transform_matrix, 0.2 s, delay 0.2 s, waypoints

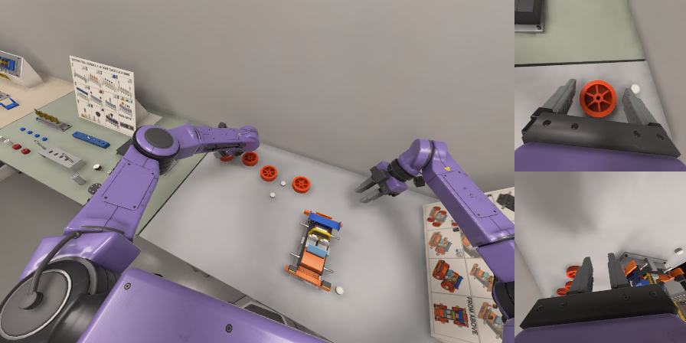R 557 -213 953, -16 39 -91, -92 -38 0, 30. L 668 348 893, 27 66 -70, 92 -38 0, 85. Base. Camera 122 23 1521, 59 19 -79, 30 -95 0
right matrix: 0.348 -0.923 -0.162 0.557 -0.837 -0.384 0.389 -0.213 -0.422 0.000 -0.907 0.953; gripper: 0.030
left matrix: 0.268 0.925 0.271 0.668 0.651 -0.381 0.656 0.348 0.710 0.001 -0.704 0.893; gripper: 0.085
base: 0.000 0.000 0.000

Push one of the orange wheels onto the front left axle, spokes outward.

right matrix: 0.338 -0.928 -0.157 0.558 -0.844 -0.373 0.385 -0.213 -0.416 0.003 -0.909 0.953
left matrix: 0.262 0.927 0.268 0.668 0.654 -0.374 0.657 0.347 0.710 0.003 -0.704 0.875; gripper: 0.045
